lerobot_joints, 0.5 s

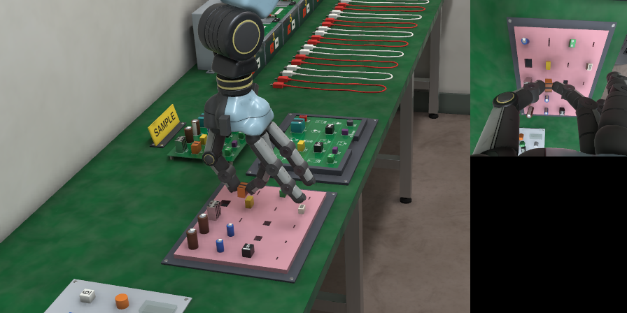R joints 1 41 42 114 -44 40 -122, 569 315 70, 2 0 -100, -98 -19 -2, 10, tips 0 -18 176, 30 112 167, 0 16 179, -30 112 168. Torso joints 474. Camera -110 1329 736, 50 -74 -45, -85 -52 -9
{"j1.pos": 0.8, "j2.pos": 41.5, "j3.pos": 41.9, "j4.pos": 114.2, "j5.pos": -43.8, "j6.pos": 40.5, "j7.pos": -122.1, "grip.pos": 7, "thumb_x.pos": 0.0, "thumb_y.pos": -17.9, "thumb_z.pos": 175.9, "index_x.pos": 30.3, "index_y.pos": 111.6, "index_z.pos": 167.2, "middle_x.pos": 0.0, "middle_y.pos": 15.8, "middle_z.pos": 178.6, "ring_x.pos": -30.3, "ring_y.pos": 111.8, "ring_z.pos": 167.5, "t1.pos": 473.8}

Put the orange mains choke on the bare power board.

{"j1.pos": 14.6, "j2.pos": 38.1, "j3.pos": 43.4, "j4.pos": 120.6, "j5.pos": -43.4, "j6.pos": 37.7, "j7.pos": -132.9, "grip.pos": 0, "thumb_x.pos": 0.0, "thumb_y.pos": -14.8, "thumb_z.pos": 175.0, "index_x.pos": 30.3, "index_y.pos": 112.0, "index_z.pos": 166.9, "middle_x.pos": 0.0, "middle_y.pos": 10.8, "middle_z.pos": 177.0, "ring_x.pos": -30.3, "ring_y.pos": 116.7, "ring_z.pos": 163.5, "t1.pos": 473.8}
